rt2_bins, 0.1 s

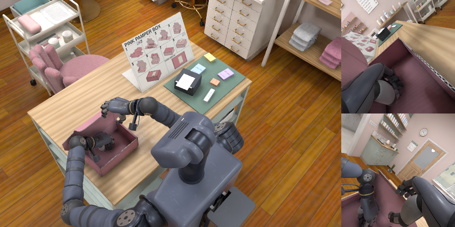R 514 -42 1119, 33 16 -93, 84 39 37, 49, tips 15 13 124, 21 76 125, 4 79 125, -13 81 122, -27 83 109. L 549 -10 855, 1 -13 -99, 3 99 -13, 0, tips 15 -43 121, 21 -56 124, 4 -58 125, -13 -61 122, -27 -63 109. Base. Camera -181 371 2233, 39 -44 -81, -72 -69 3

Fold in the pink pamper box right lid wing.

0 135 118 126 135 137 130 120 128 128 128 128 129 128 128 128 128 128 128 128 128 128 128 128 128 128 128 128 128 229 128 128 128 128 128 128 128 128 128 128 128 128 128 128 128 128 128 128
